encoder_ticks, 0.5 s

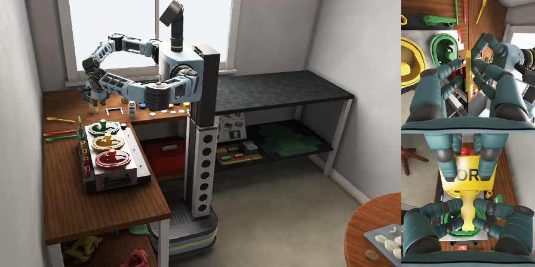R joints 95 45 -101 107 -59 45 -132, 453 -2 260, -1 71 -70, 100 0 -1, 13, tips 19 -15 108, 19 15 108, -19 15 109, -19 -15 108. L joints 100 52 -97 109 -55 54 -43, 453 41 311, 0 -69 -72, 0 -72 69, 20, tips 19 18 131, 19 -18 131, -19 -18 131, -19 18 131. Torso joints 752. Base. Camera 576 1622 1013, -34 -80 -49, -93 35 6
3133,2561,904,3268,1372,2558,543,13,19,-15,108,19,15,108,-19,15,109,-19,-15,108,3189,2635,948,3287,1417,2659,1562,20,19,18,131,19,-18,131,-19,-18,131,-19,18,131,752,0,0,2048

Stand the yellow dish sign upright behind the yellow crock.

3133,2561,904,3268,1372,2558,543,0,19,-13,107,19,12,106,-19,12,107,-19,-12,106,3189,2636,948,3287,1417,2659,1562,6,19,11,131,19,-10,131,-19,-12,131,-19,10,131,752,0,0,2048
